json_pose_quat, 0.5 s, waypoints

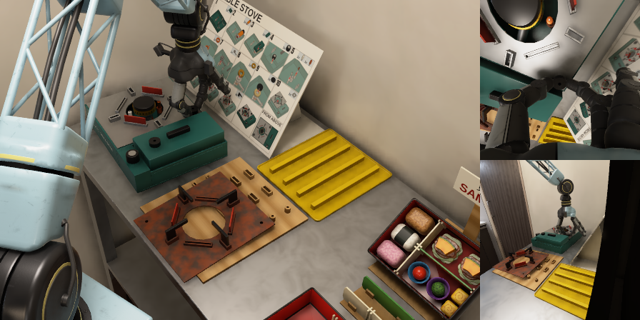R 774 285 95, 1 -1 -100, 100 0 1, 21, tips 0 -24 175, 30 108 170, 0 20 177, -30 107 171. Camera -116 -457 969, 61 41 -68, 56 -83 1
{"arm": {"position": [0.774, 0.285, 0.095], "rotation": [0.005, 0.706, 0.708, 0.000], "gripper": 0.021, "thumb": [0.000, -0.024, 0.175], "index": [0.030, 0.108, 0.170], "middle": [0.000, 0.020, 0.177], "ring": [-0.030, 0.107, 0.171]}}

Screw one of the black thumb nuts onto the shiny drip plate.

{"arm": {"rotation": [0.003, 0.927, 0.376, 0.001], "gripper": 0.006, "thumb": [0.000, -0.021, 0.175], "index": [0.030, 0.101, 0.173], "middle": [0.000, 0.016, 0.176], "ring": [-0.030, 0.106, 0.172]}}
